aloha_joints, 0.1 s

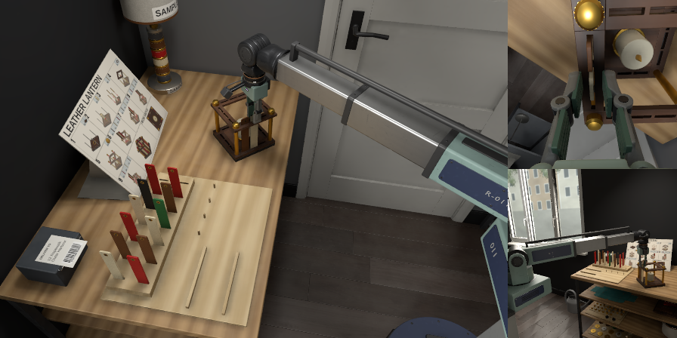R joints 32 92 194 194 0 -92 -75, 767 -451 159, 0 0 -100, 68 -73 0, 22. Torso joints 626. Base. Camera 604 458 917, 12 -66 -74, -98 -19 1
[0.560, 1.606, 0.194, 0.194, -0.003, -1.606, -1.311, 0.23, 0.626, 0.000, 0.000, 0.000]

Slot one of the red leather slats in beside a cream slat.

[0.547, 1.642, 0.195, 0.195, -0.004, -1.643, -1.271, 0.23, 0.626, 0.000, 0.000, 0.000]
